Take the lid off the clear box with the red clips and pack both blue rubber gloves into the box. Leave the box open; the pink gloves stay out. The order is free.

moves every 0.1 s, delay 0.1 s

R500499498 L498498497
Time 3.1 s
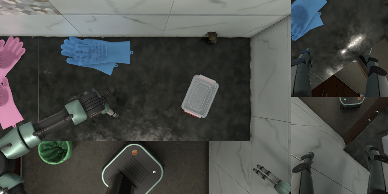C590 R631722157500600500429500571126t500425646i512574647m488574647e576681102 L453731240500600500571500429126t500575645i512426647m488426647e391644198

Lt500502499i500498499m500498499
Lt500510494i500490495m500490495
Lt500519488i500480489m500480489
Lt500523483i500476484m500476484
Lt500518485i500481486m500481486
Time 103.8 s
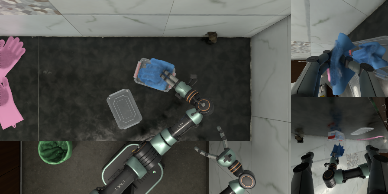C590 R575754196437536569426500433126t500424646i512574647m488573647e558745097 L520743273434544561544588484001t500507641i512489646m488488646e499720184

L495523495499499499500
L497523498499501497500
L498522503500502495500
L499522506500502494500
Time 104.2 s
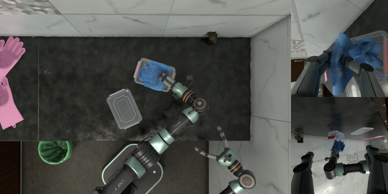C590 R575754196437536569426500433126t500424646i512574647m488573647e558745097 L519754272435546560547587483001t500507641i512489646m488488646e498722184

L500521506499502494500
L500518504499502494500
L499514501499502495500
L498508499
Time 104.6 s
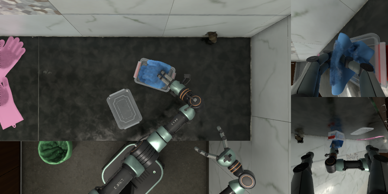C590 R575754196437536569426500433126t500424646i512574647m488573647e558745097 L519763275441553561554582481001t500507641i512489646m488488646e496722185

L498502498500500499500
hold
L499498498
hold
hold
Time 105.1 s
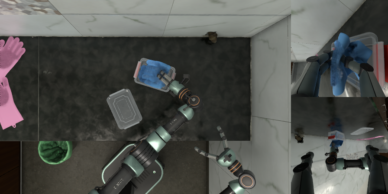C590 R575754196437536569426500433126t500424646i512574647m488573647e558745097 L519765275442554561555581481001t500507641i512489646m488488646e495723185

hold
L497502497498499497500
L496506497496498493500
L494510498493497488500
L493513500492496484500
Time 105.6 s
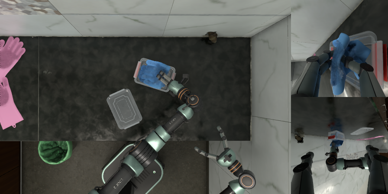C590 R575754196437536569426500433126t500424646i512574647m488573647e558745097 L519766275443558558559578479001t500507642i512489646m488488646e494724185

L492516503492497482500
L494517506492499481500
L495517506493499481500
L496517505493499482500
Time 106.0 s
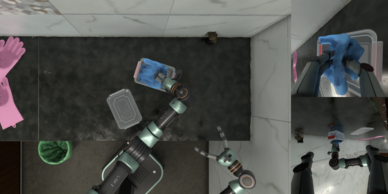C590 R575754196437536569426500433126t500424646i512574647m488573647e558745097 L517774276459578548578557474001t500508642i512490645m488488646e487729189

L496519504493499483500
L496519503493499484500i500514494
L497518502494500487500
L499512501496500491500
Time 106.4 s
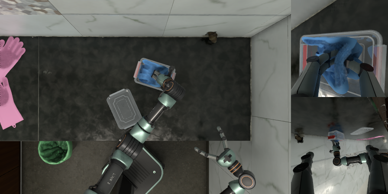C590 R574754196437536569426500433126t500424646i512574647m488573647e558745097 L516781278480590539590533471001t500508642i512491645m488488646e479732192

L500507500t500484492
hold
hold
hold
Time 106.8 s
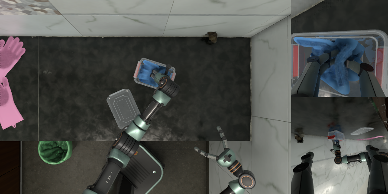C590 R574754196437536569426500433126t500424646i512574647m488573647e558745097 L516783278487592536592525470001t500508642i512491645m488488646e476733193

L499504499
Lt500485492
L499501499t500493496i500505497m500508496
L499498499t500510502i500491501m500493500
L498497499t500522503i500480502m500483501
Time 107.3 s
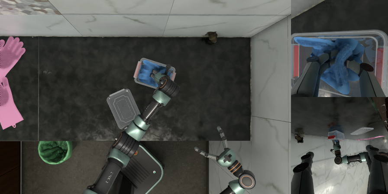C590 R575754196437536569426500433126t500424646i512574647m488573647e558745097 L516783278487592536592525469002t500508642i512490645m488487646e476733193

L497496500t500524503i500479502m500482501
L497496499t500524503m500483501
L498496499t500520502i500487501m500487500
L498496499t500517502i500489501m500491500
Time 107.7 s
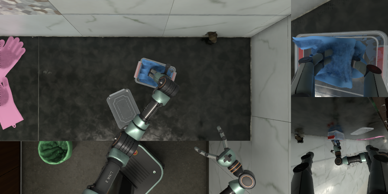C590 R574754196437536569426500433126t500424646i512574647m488573647e558745097 L515781278487592536592524469037t500527644i512474646m488470646e475733193

L498494499t500514501i500490501
L499490499500500500500t500507501i500496501
L500485499t500494500i500506500m500506500
L500481498t500482497i500515497m500513498
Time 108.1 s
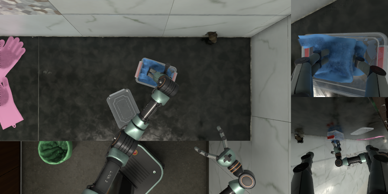C590 R574754196437536569426500433126t500424646i512574647m488573647e558745097 L515777279488593536592524469053t500536645i512466647m488465646e475733194

L500477498t500476493i500520495m500518496
L499472497t500506501i500494501m500497501
L498467494t500516503
L499464493499499501500t500521504
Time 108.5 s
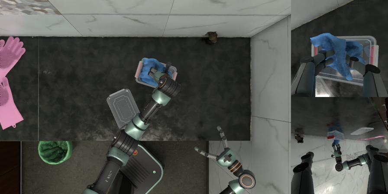C590 R575754196437536569426500433126t500424646i512574647m488573647e558745097 L515769278488592536592524469023t500519642i512481644m488477644e475732195

L499462493t500513501
L500468493499500500500t500502500i500498500
L499478495t500496500
L499489497
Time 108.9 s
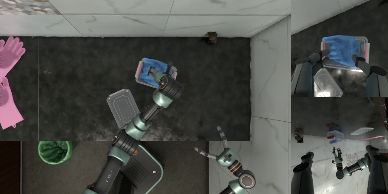C590 R574754196437536569426500433126t500424646i512574647m488573647e558745097 L515753275487593535592524469054t500539646i512467647m488467647e476729196

hold
hold
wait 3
L500498499
hold
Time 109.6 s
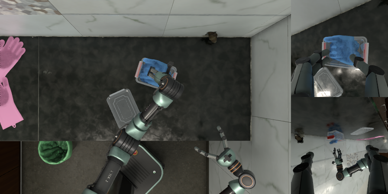C590 R575754196437536569426500433126t500424646i512574647m488573647e558745097 L515752275487593535592524470050t500535646i512467647m488467647e477728197

hold
L500499498
hold
L500500499t500502500i500497500m500497500
L503505501502500496500
L507511504504500492500
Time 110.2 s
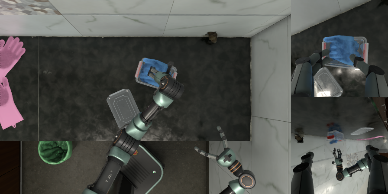C590 R575754196437536569426500433126t500424646i512574647m488573647e558745097 L515752275487593535592524469051t500535646i512467647m488467647e477728197

L510519508506500487500m500499500
L512523510508500484500
L510523508507500486500
L508521505505500490500
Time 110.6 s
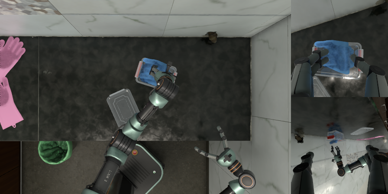C590 R575754196437536569426500433126t500424646i512574647m488573647e558745097 L520760279503591542595510471055t500537646i512465647m488465647e472733195

L504520503503501494500
L502519501502501496500
L501517500502500497500
L500514500t500495500i500505500m500504500
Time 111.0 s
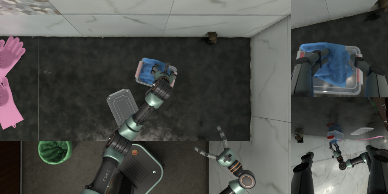C590 R575754196437536569426500433126t500424646i512574647m488573647e558745097 L523769281513587547596502471055t500537646i512465647m488465647e468738193

L500507499m500505500
Lt500495500i500505500m500505500
Lt500494500i500506500m500505500
Lt500494500i500506500m500506500
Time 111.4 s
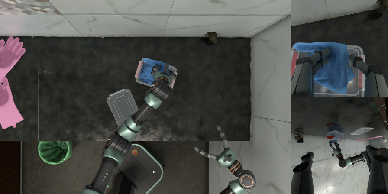C590 R574754196437536569426500433126t500424646i512574647m488573647e558745097 L523773282514587548596501471047t500532646i512468647m488468647e467739192

Lt500494500i500506500
Lt500494500i500506500m500506500
Lt500494500i500506500m500506500
L499499499500500499500t500494499i500506499m500506499
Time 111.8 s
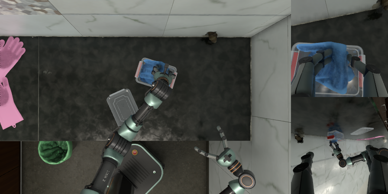C590 R574754196437536569426500433126t500424646i512574647m488573647e558745097 L523773282514587548596501471035t500525646i512474647m488473647e467739192

Lt500494499i500507499m500507499
Lt500494499i500507499m500507499
Lt500495500
Lt500496501i500506500m500506500
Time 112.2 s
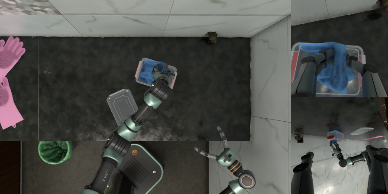C590 R574754196437536569426500433126t500424646i512574647m488573647e558745097 L522773282514587548596500471025t500520645i512479647m488477647e467739192

Lt500496501
Lt500495500i500506500m500506500
Lt500494499i500506499m500507499
Lt500494499i500507499m500507499
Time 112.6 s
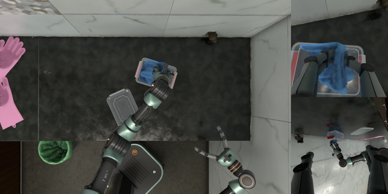C590 R574754196437536569426500433126t500424646i512574647m488573647e558745097 L522773282514587548596500471015t500515646i512484647m488481648e467739192

Lt500494500i500507499m500508499
Lt500499500i500507499
Li500507499m500508499
Li500508499m500509499
Li500508499m500509498
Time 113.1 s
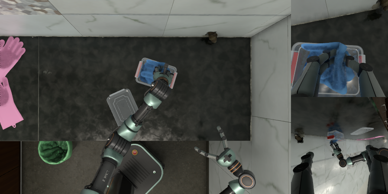C590 R574754196437536569426500433126t500424646i512574647m488573647e558745097 L523773282515587548596500471010t500513647i512487648m488485648e467739192

Li500509499m500510498
Li500509498m500505498
Lt500488495i500510495m500511495
Lt500479491i500516492m500518492
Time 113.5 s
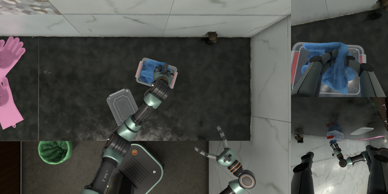C590 R574754196437536569426500433126t500424646i512574647m488573647e558745097 L522773282515587548596500471008t500515647i512491649m488488649e467739192

Lt500472486i500521489m500523489
hold
Lt500475487
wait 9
L500501496499495500500
L499502493498490500500
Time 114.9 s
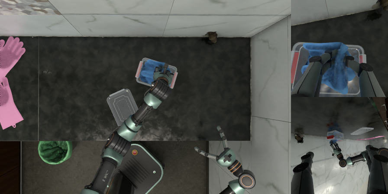C590 R574754196437536569426500433126t500424646i512574647m488573647e558745097 L523773282515587548596500471004t500512646i512491648m488490648e467739192

L498505491496489499500
L497508491494489498500i500521489
L496512493491492498500
L496516495489496498500
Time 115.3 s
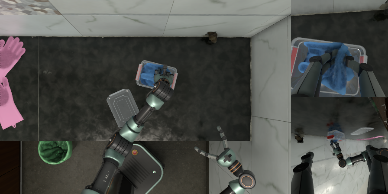C590 R575754196437536569426500433126t500424646i512574647m488573647e558745097 L522774279510588546599498484004t500512646i512492648m488490648e469739191

L496520496488499498500
L497518498487500498500
L497516498488500498500
L497514497490500499500
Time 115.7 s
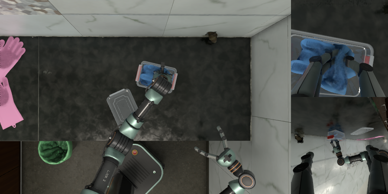C590 R574754196437536569426500433126t500424646i512574647m488573647e558745097 L521780278510594533599493489003t500512646i512492647m488490648e469735195

L497511497494500500500
hold
L499507497498500500500
hold
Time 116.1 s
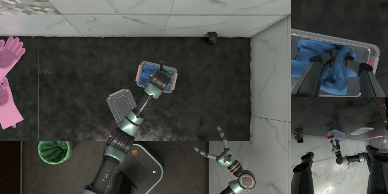C590 R574754196437536569426500433126t500424646i512574647m488573647e558745097 L521783278512597522599490490003t500512646i512492647m488490648e470731198

hold
hold
L498505497
hold
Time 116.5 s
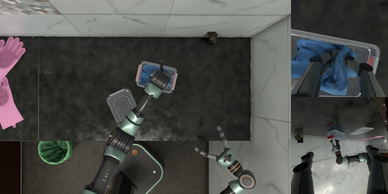C590 R574754196437536569426500433126t500424646i512574647m488573647e558745097 L521783278512597522599490489003t500512646i512492647m488490648e471730198

hold
L498503497t500476487
L498502497t500482490i500514493m500515492
L499501497t500501497i500495498m500497497
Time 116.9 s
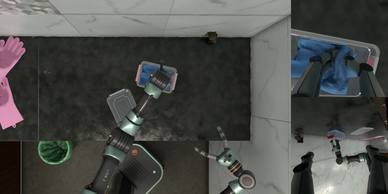C590 R575754196437536569426500433126t500424646i512574647m488573647e558745097 L521783278512597522599490489003t500512646i512492647m488490648e470730198

L499500497t500519500i500479500m500480499
L499498498t500523501i500474500m500477500
L498497498t500524501i500473500m500477500
L498495499t500521500i500476500m500479500
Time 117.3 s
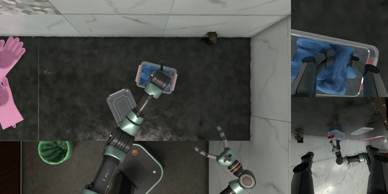C590 R575754196437536569426500433126t500424646i512574647m488573647e558745097 L521783277512597521599490490030t500525645i512478646m488476646e471731198

L499495499t500518500i500480500m500483500
L500494499t500515500i500484500m500487500
L500494499t500513500
L499494499t500510501
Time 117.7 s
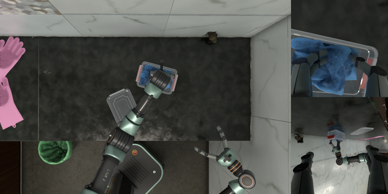C590 R574754196437536569426500433126t500424646i512574647m488573647e558745097 L521781277512597521599490490059t500538644i512461645m488461646e470730198

L499493499t500508501i500494501m500497501
L499490499t500506501i500496501m500499501
L500485499t500503501i500503501m500501501
L500482498t500495501i500509501m500503501
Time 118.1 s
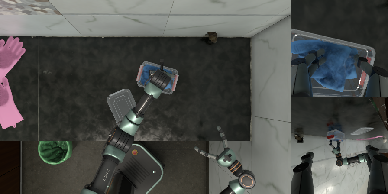C590 R574754196437536569426500433126t500424646i512574647m488573647e558745097 L520778277512597521599490490071t500545645i512455646m488458646e470730198

L500482498t500491500i500509500m500507500
L499482498t500491500i500507500
L499480497m500505500
L498478494502502503500
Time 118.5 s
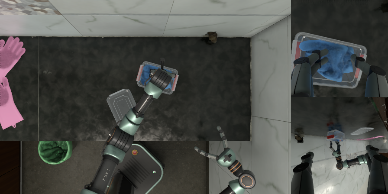C590 R574754196437536569426500433126t500424646i512574647m488573647e558745097 L520770277512597521599490490055t500537646i512465647m488464647e470729199

L497474492505503506500
L496471489506504508500
L495469488507505509500
L496475490506504507500
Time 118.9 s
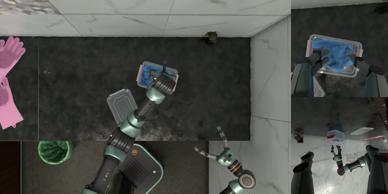C590 R574754196437536569426500433126t500424646i512574647m488573647e558745097 L519759274504596528599500484052t500535646i512466647m488466647e471730198

L498482493504502505500
L498491496501501503500
hold
hold
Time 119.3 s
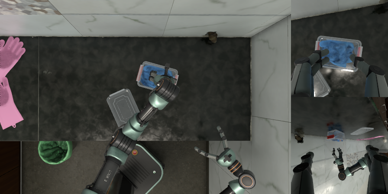C590 R575754196437536569426500433126t500424646i512574647m488573647e558745097 L518753272499595532598507481052t500535646i512466647m488466647e473731196

hold
L506494493503500499500t500504500i500496500m500496500
L513489485505501498500t500512500i500488500m500488500
L522484477507501497500t500518500i500482500m500481500
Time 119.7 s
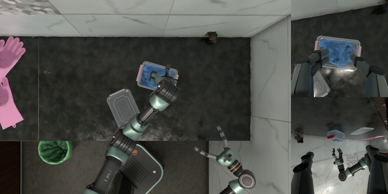C590 R574754196437537569426500433126t500424646i512574647m488573647e558745097 L520751270500594534598507481056t500537646i512464647m488464647e474731196

L528481472509501496500
L531479469510502496500
L529480470510502496500
L521485478508501497500
